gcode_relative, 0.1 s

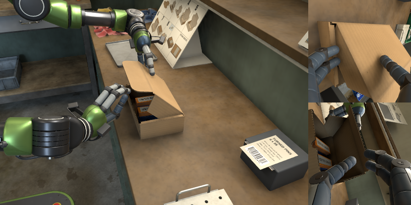R 499 -80 149, 76 63 16, -3 -21 98, 14, tips 0 -15 145, 12 16 147, -12 17 146. L 612 78 108, 5 -69 -73, -2 -73 69, 70, tips 0 45 146, 12 -44 146, -12 -42 146. Base. Camera 436 -660 554, 20 78 -60, 97 -25 0

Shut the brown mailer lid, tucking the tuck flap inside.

T1 G91 G1 X-1.6 Y3.4 Z0.9 A2.4 B2.9 C-1.0 S9.7
T1 M100 (thumb) 0.0 2.9 -0.8
T1 M100 (index) 0.0 -0.9 -0.9
T1 M100 (middle) 0.0 1.1 -1.0
T2 G91 G1 X-0.1 Y-1.0 Z-0.4 A1.3 B0.0 C0.0 S95.5
